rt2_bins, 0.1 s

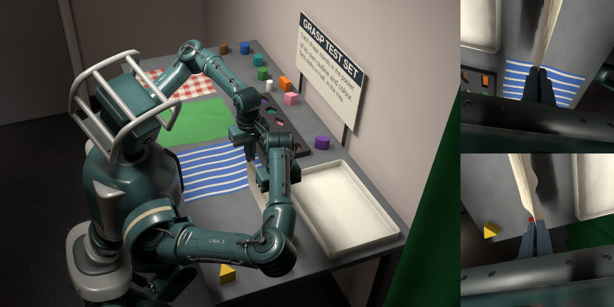R 384 -172 202, 6 2 -100, 100 -2 6, 3. L 382 22 200, 7 -1 -100, -100 0 -7, 2. Base. Camera -87 -1070 1247, 26 71 -66, 94 -35 0

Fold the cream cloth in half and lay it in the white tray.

0 128 128 128 128 128 128 250 128 128 128 128 127 128 252 128 128 128
